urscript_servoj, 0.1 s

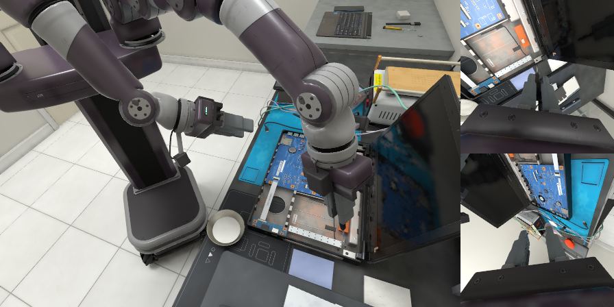R joints -44 55 17 75 122 38 154, 433 326 935, 14 86 -49, -60 -32 -73, 32. L joints 19 79 -9 49 0 41 -98, 676 402 894, 33 11 -94, 92 18 35, 11. Torso joints 728. Camera 811 177 1291, -66 19 -73, 38 92 -10
servoj([-0.7595, 0.9670, 0.2987, 1.3086, 2.1222, 0.6645, 2.6946]) # right
rq_move(169) # right
servoj([0.3338, 1.3789, -0.1615, 0.8510, 0.0068, 0.7149, -1.7063]) # left
rq_move(225) # left
set_torso([0.728])

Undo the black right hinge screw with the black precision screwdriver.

servoj([0.3301, 1.3789, -0.1545, 0.8366, -0.0023, 0.7228, -2.1466]) # left
rq_move(255) # left
